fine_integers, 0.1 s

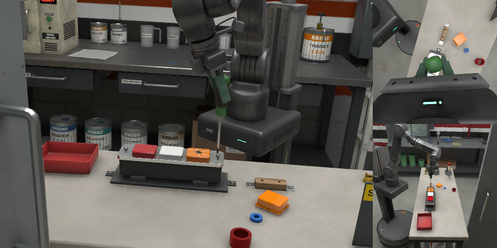R 464 153 241, -33 21 -92, 55 83 0, 32. Base. Camera 1318 695 546, -75 -56 -36, -62 79 5
46379,15332,24149,-7939,-26349,-1555,3238,0,0,0

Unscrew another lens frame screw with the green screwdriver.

46297,15294,24177,-13138,-24427,-2604,0,1,15,2
